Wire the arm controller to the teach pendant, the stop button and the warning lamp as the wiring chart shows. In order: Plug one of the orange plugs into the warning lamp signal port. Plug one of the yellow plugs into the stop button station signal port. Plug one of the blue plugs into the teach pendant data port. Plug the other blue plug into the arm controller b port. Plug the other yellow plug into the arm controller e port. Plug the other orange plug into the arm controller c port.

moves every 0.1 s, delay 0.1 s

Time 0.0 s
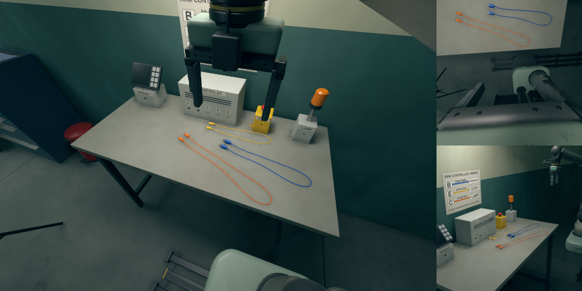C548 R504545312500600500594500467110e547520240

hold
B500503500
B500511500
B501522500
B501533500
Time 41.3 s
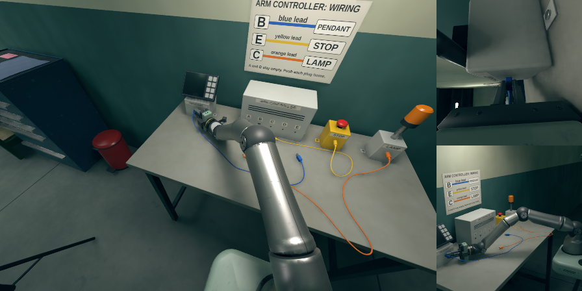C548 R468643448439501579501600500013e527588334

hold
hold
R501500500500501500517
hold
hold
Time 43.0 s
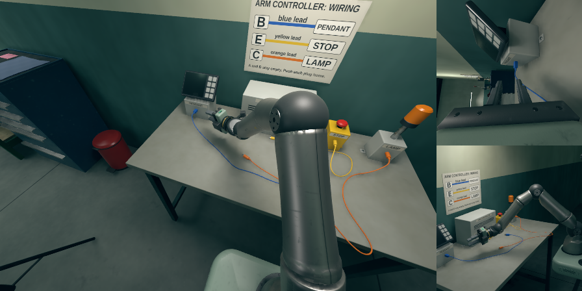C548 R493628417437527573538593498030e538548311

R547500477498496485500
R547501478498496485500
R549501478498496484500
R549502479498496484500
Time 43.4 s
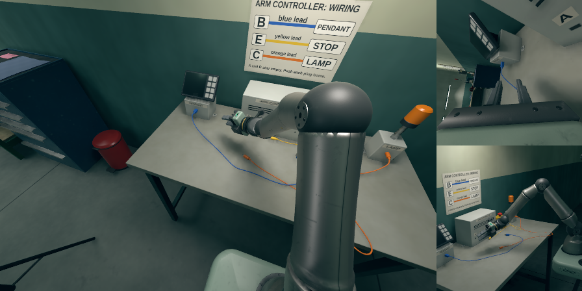C548 R514628406441543569558581499030e544540302

R549502479498496485500
R550502480499495485500
R549502479499495484500
R549502479498496484500
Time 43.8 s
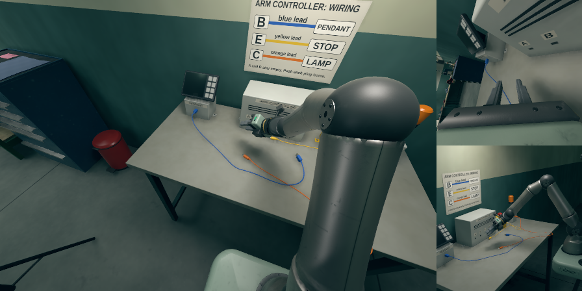C548 R535629397449557564575566502030e549535294

R549502479498496485500
R550502479498496485500
R549502479498496485500e502495489
R549502480498496485500
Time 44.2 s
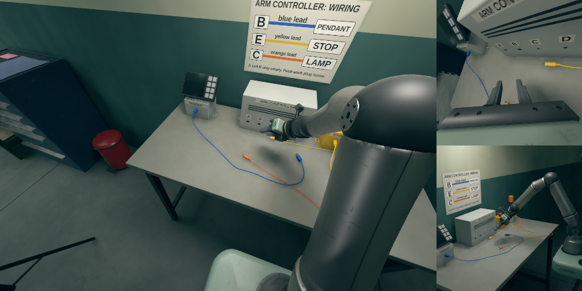C548 R557630387460569559588547505030e551532289

R548502480499496484500
R550503479499496484500
R549504479498496485500
R547510480498497485500
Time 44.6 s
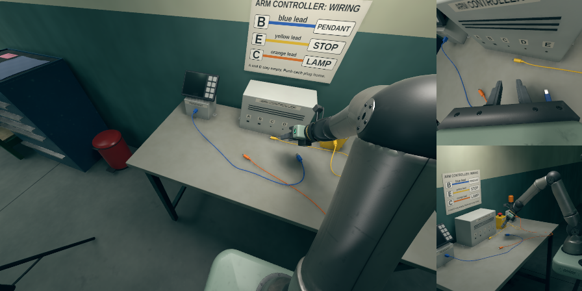C548 R579631378473579556596525510030e554530285

R544519481499497484500
R535526485499496485500
R521530491498497488500
R510526495499498492500
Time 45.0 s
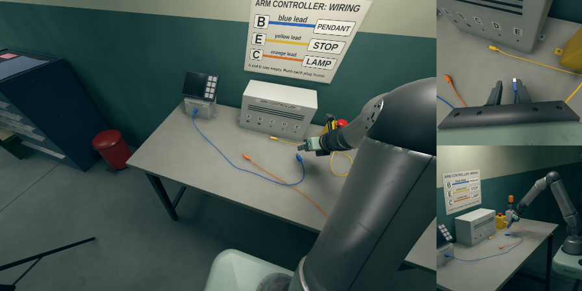C548 R594641371488584553599504515030e558532288

R505516498500499495500e501504509
R503508499
hold
hold
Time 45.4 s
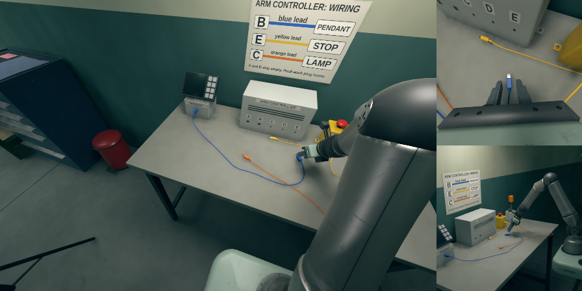C548 R596647370491584553599500516030e558534290

hold
hold
R499507502
R498514504
R498520504499501500500
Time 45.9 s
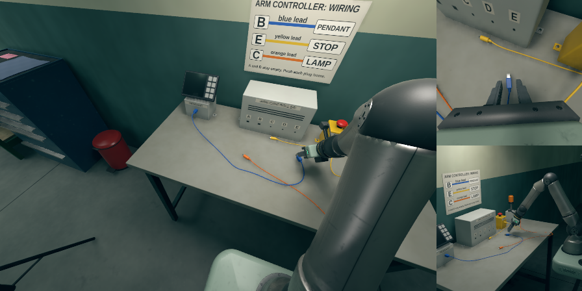C548 R595648371491584553599500516030e559535292

R499520502
R500515501
R500508500
R500504500
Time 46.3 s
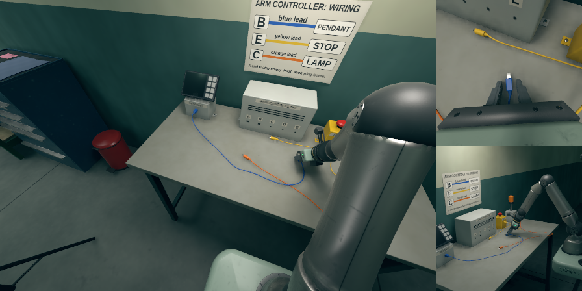C548 R595656372492585552599500515030e561538296

hold
R500500500
R500499500500500500470
R500500500
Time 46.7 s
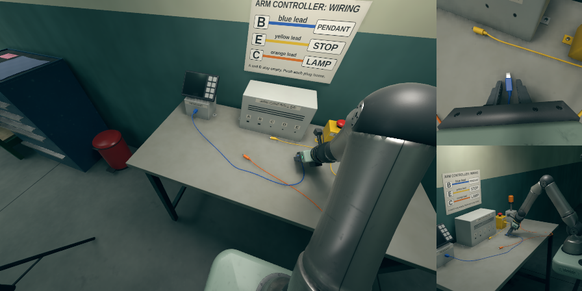C548 R595656372492585552599500515030e561538296

hold
hold
R500498500
R498490501500501503500
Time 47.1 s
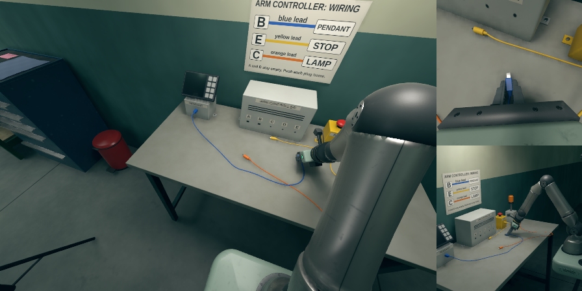C548 R595656372492585552599500515013e561538296

R495481502501502506500
R494475502501503511500
R492472503502504516500
R489474505502504519500
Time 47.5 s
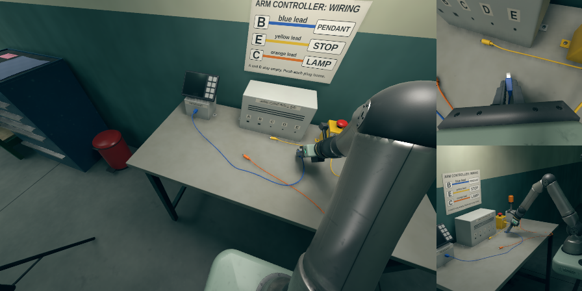C548 R592646373481582554598516511013e561535292

R485476507502504519500
R480480509502505519500
R476485510502505518500
R475491512502504518500
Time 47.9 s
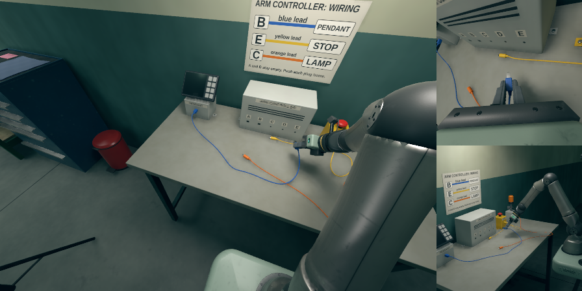C548 R584637377463572559590543505013e562535290

R473494512502504519500
R473497512502505519500
R472499512502505518500e501507510
R472500512502505518500
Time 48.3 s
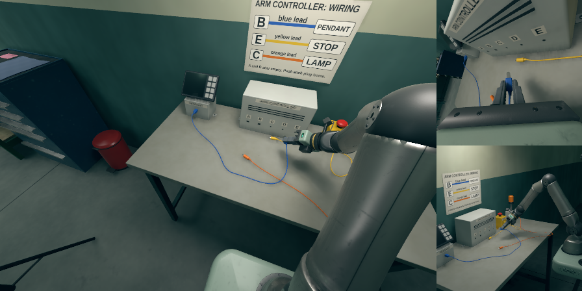C548 R572635382449557564575566500013e564537294

R472500512502504518500
R474500511502504518500
R473501512502505518500
R472501512502505518500
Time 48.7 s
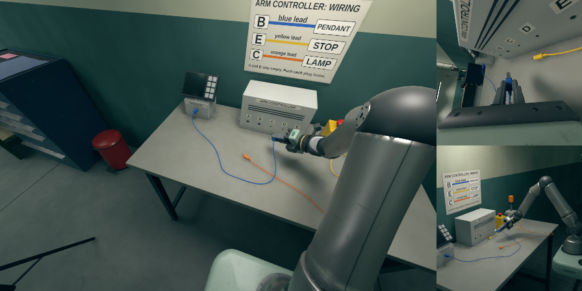C548 R560635388440540570554584498013e566541299

R473501513502505518500
R474502515502505519500
R477504517502505518500
R485507521502504518500
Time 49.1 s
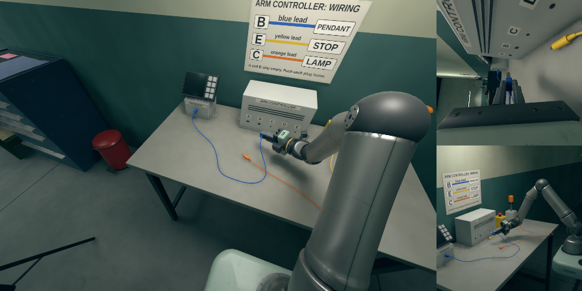C548 R548636395437520575528596498013e568548306

R492509523502504518500
R500510521501504516500
R504509517501504512500
R504506511501503508500
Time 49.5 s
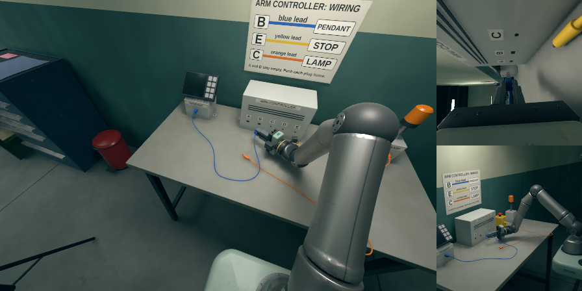C548 R547640404439504579505600499013e573559315

R502503505501501504500
hold
hold
R500501500
hold
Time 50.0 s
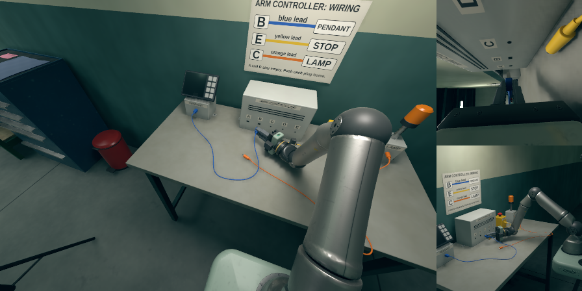C548 R548641405440501580501600500013e574561316

hold
hold
R503503509
R507506517
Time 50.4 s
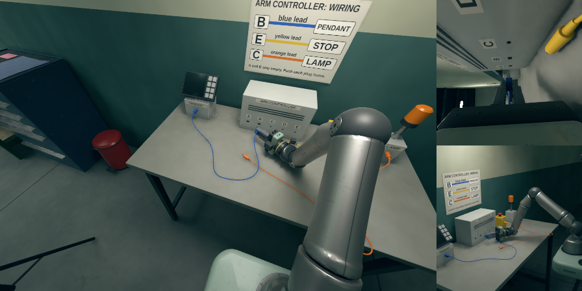C548 R548642407440501580501600500013e574563317

R507504518
R506501515
R504500511
R503500508
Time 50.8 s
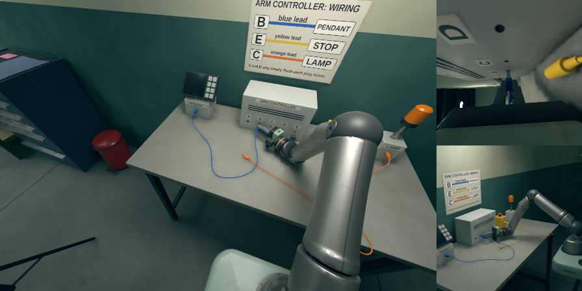C548 R551643413439501580501600500013e575566319

R503500509
R504500512
R504500512
R504500512
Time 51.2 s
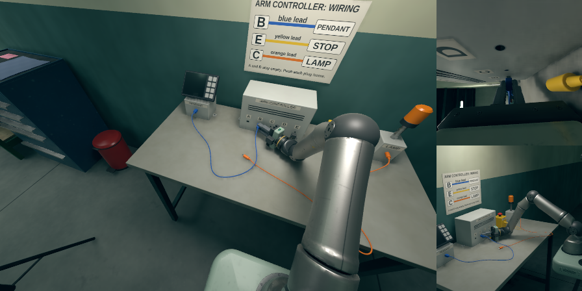C548 R552643417439501579501600500013e575568320

R502500505
R500500501
R499500500
hold
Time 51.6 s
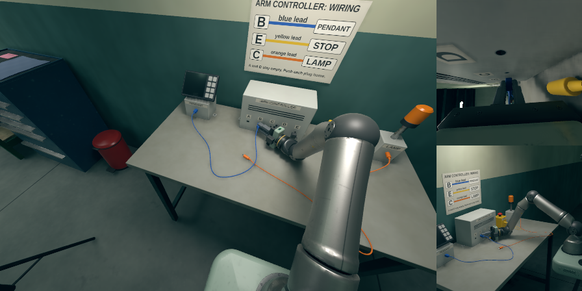C548 R552643416439501580501600500013e575568320

hold
R500500499499500500517
hold
R500500499500500500500
hold
